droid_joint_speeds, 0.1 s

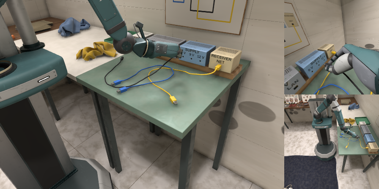R joints -59 41 118 -45 64, 341 560 104, -14 81 -56, 97 23 9, 1, tips 17 35 125, 16 58 125, 7 44 65. Torso joints 615. Base. Camera 749 -64 417, -58 59 -56, 74 67 -7

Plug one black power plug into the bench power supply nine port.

[-0.07, 0.48, -0.52, 0.14, 0.56, 1.00, 0.000, 0.000, 0.000, 0.000, 0.000, 0.000, 0.000, 0.000, 0.000, 0.001, 0.000, 0.000, 0.00]
